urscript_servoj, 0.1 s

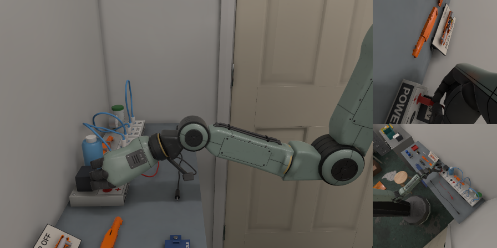R joints -33 8 100 7 -40 -79, 641 342 65, 88 -5 -48, 6 100 0, 0, tips 19 47 128, 25 63 130, 9 52 83, -14 49 74. Torso joints 655. Base. Camera 106 768 467, 51 -77 -37, -84 -55 0
servoj([-0.5677, 0.1402, 1.7398, 0.1156, -0.7030, -1.3704])
rq_move(255)
set_thumb([0.019, 0.047, 0.128])
set_index([0.025, 0.063, 0.130])
set_middle([0.009, 0.052, 0.083])
set_ring([-0.014, 0.049, 0.074])
set_torso([0.655])
set_base([0.000, 0.000, 0.0000])

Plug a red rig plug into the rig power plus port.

servoj([-0.5653, 0.1384, 1.7078, 0.1227, -0.6791, -1.3811])
set_thumb([0.023, 0.053, 0.126])
set_index([0.026, 0.055, 0.127])
set_middle([0.008, 0.052, 0.083])
set_base([0.000, 0.000, -0.0004])
